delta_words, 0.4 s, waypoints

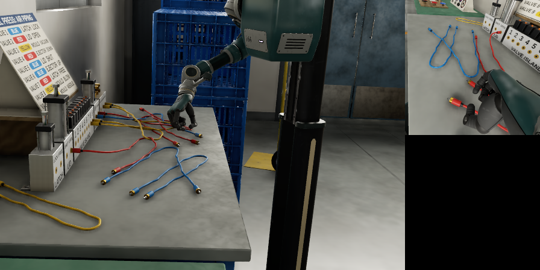R -30 453 1586, 31 90 -29, -68 0 -73, 12, tips 17 28 106, 17 67 108, 6 43 74, -10 40 66, -21 39 60. Base. Camera 492, 1 28 96, 100 -5 0

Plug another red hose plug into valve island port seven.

R right 25 down 46 near 17 cw 2 open 1t499499500i499501500m500500500r500500499l500500499 B500500500
